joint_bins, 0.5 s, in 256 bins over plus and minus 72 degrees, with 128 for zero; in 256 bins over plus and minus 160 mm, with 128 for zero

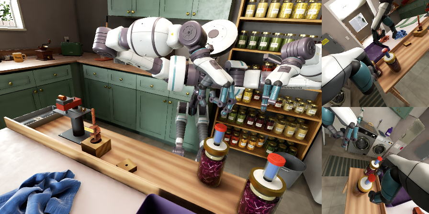R joints -21 132 80 113 100 -61 28, 685 -68 300, 1 2 -100, 77 64 2, 42, tips 22 15 148, 21 101 149, 9 55 93. L joints 145 63 -80 126 91 -66 31, 626 141 295, 13 -9 -99, -78 61 -16, 0, tips 29 -55 100, 26 -59 153, 8 -54 93. Torso joints 286. Camera 1233 -229 532, -91 -4 -41, -7 100 7

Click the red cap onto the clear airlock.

done
